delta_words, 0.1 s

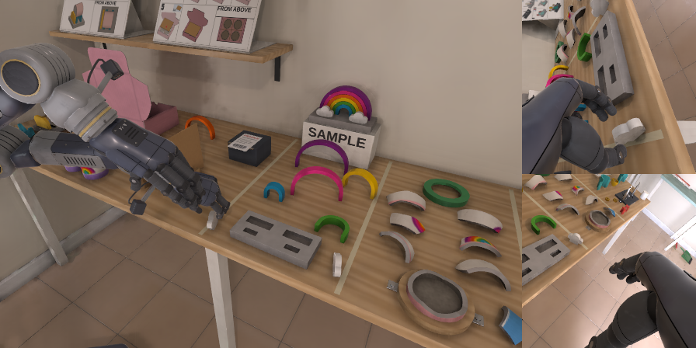R -162 304 422, 7 99 14, 97 -3 -23, 96, tips 15 -12 123, 21 106 124, 4 106 125, -13 107 122, -28 104 102. L -138 513 614, 9 91 41, -98 0 21, 40, tips 15 -20 124, 23 -75 125, 7 -75 125, -10 -40 66, -21 -39 60. Base. Camera 576, 0 55 84, 100 1 0

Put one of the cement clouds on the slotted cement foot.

R right 0 L right 2 down 17 away 8 tipaway 0 close 7t500496500i500505500m500505500r500500499l500500499
